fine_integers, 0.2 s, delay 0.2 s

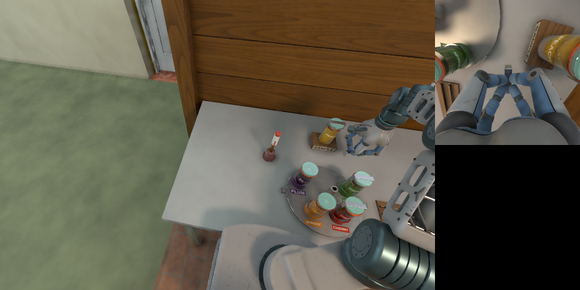R 559 -263 99, 0 0 -100, 86 -51 0, 11, tips 0 -13 156, 18 0 156, 0 17 156, -15 0 156. Base. Camera 10 179 758, 56 13 -82, 23 -97 0
55931,-26315,9885,27281,15522,29,1101,0,-1319,15612,1784,0,15574,0,1682,15619,-1463,0,15561,0,0,0

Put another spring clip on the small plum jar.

51935,-21002,16002,27894,14436,-33,0,0,-678,15307,679,0,14977,0,633,15063,-458,0,14964,3,0,3
